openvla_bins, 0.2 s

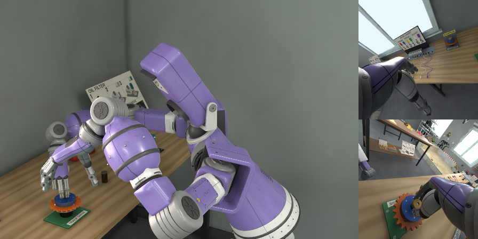R -416 264 1612, -1 93 36, 21 35 -91, 21, tips 15 27 125, 24 63 126, 7 64 125, -10 40 64. L -272 159 1123, -1 93 36, 100 -1 7, 96, tips 15 12 123, 21 -106 124, 4 -106 125, -13 -107 122. Base. Camera 933, 1 -93 -36

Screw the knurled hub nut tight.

127 129 128 128 144 134 15 128 128 128 128 127 128 128 128 128 128 128 127 128 128 128 128 128 128 255 128 128 128 128 128 128 128 128 128 128 128 128 128 128 128
